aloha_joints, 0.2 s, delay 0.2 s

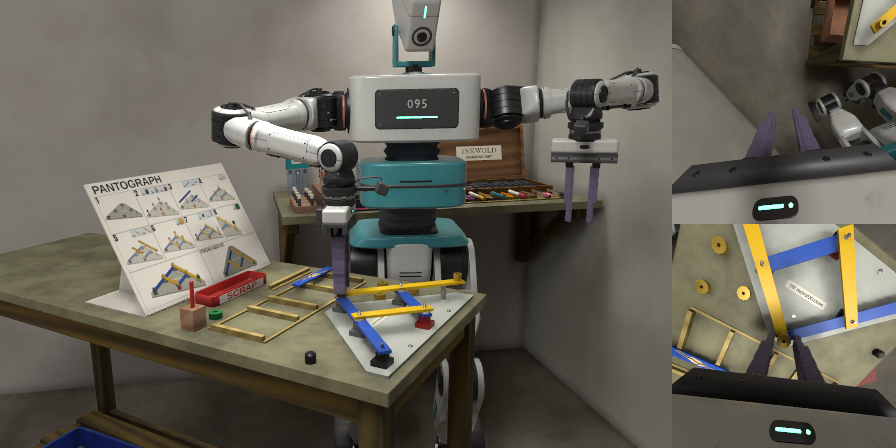R joints 86 40 -97 97 -94 80 -25, 477 -188 61, 0 1 -100, 99 -15 0, 34. L joints 117 76 -114 125 -83 89 29, 351 328 168, 0 0 -100, -32 -95 0, 31. Torso joints 320. Base. Camera 1601 -176 435, -98 -2 -22, -1 100 -2
[2.049, 1.330, -1.983, 2.189, -1.448, 1.550, 0.510, 0.24, 1.493, 0.704, -1.701, 1.687, -1.649, 1.392, -0.430, 0.27, 0.320, 0.000, 0.000, 0.000]

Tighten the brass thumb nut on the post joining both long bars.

[2.049, 1.330, -1.983, 2.189, -1.448, 1.550, 0.510, 0.24, 1.484, 0.705, -1.688, 1.689, -1.658, 1.399, -0.113, 0.27, 0.320, 0.000, 0.000, 0.000]
